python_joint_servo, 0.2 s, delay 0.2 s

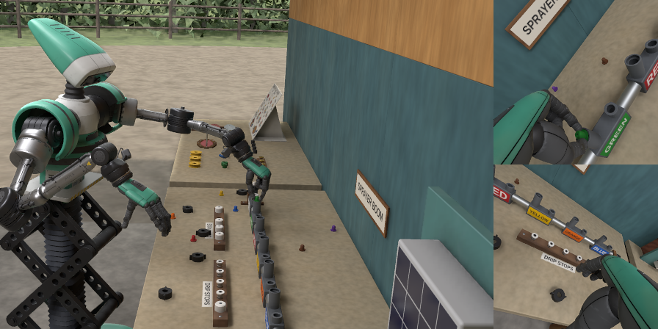R joints 8 55 25 113 59 -89 6, 450 -443 1029, 0 0 -100, 100 1 0, 96, tips 15 -12 123, 21 106 124, 4 106 125, -13 107 122, -28 104 102. L joints 84 27 -80 72 56 -61 38, 661 84 959, 0 1 -100, -98 19 0, 4, tips 15 -33 124, 16 -59 126, 7 -44 64, -10 -41 58, -22 -41 52. Torso joints 279. Base. Camera 962 -1809 1632, -17 94 -28, 98 19 4
right.servo_j([0.135, 0.964, 0.436, 1.978, 1.030, -1.550, 0.098])
right.gripper.move(0.096)
right.move_thumb(0.015, -0.012, 0.123)
right.move_index(0.021, 0.106, 0.124)
right.move_middle(0.004, 0.106, 0.125)
right.move_ring(-0.013, 0.107, 0.122)
right.move_little(-0.028, 0.104, 0.102)
left.servo_j([1.458, 0.464, -1.388, 1.255, 0.981, -1.070, 0.669])
left.gripper.move(0.004)
left.move_thumb(0.015, -0.033, 0.124)
left.move_index(0.016, -0.059, 0.126)
left.move_middle(0.007, -0.044, 0.064)
left.move_ring(-0.010, -0.041, 0.058)
left.move_little(-0.022, -0.041, 0.052)
torso.move(0.279)
base.move(0.000, 0.000, 0.000)

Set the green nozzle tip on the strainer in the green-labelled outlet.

left.servo_j([1.477, 0.474, -1.372, 1.267, 1.002, -1.095, 0.648])
left.gripper.move(0.009)
left.move_thumb(0.015, -0.030, 0.124)
left.move_index(0.015, -0.063, 0.126)
left.move_middle(0.007, -0.042, 0.067)
left.move_ring(-0.010, -0.041, 0.061)
left.move_little(-0.022, -0.039, 0.054)
